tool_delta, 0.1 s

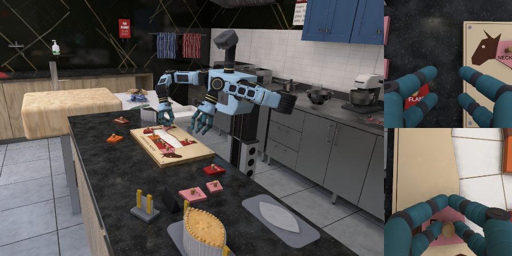R -134 555 1579, 21 91 -37, -88 1 -48, 0, tips 19 -6 130, 19 7 130, -19 13 131, -19 -13 131. L 41 429 1157, -37 91 -21, -48 0 88, 24, tips 19 20 131, 19 -20 131, -19 -20 131, -19 20 131. Base. Camera 612, 1 34 94, 100 -3 0

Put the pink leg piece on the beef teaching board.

R497496504t500502499i500497498m500494498r500506498 L500500500500500500501t500500500i500500500m500500500r500500500 B500500500
